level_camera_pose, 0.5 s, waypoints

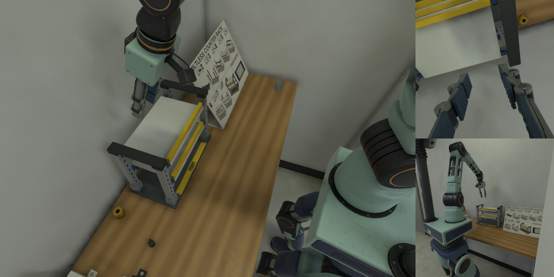R -160 375 407, -35 93 14, -38 0 -93, 46. Base. Camera 1564, -2 79 62, 100 3 0
R460594352465593514462500407046 B500500500

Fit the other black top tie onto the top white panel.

done
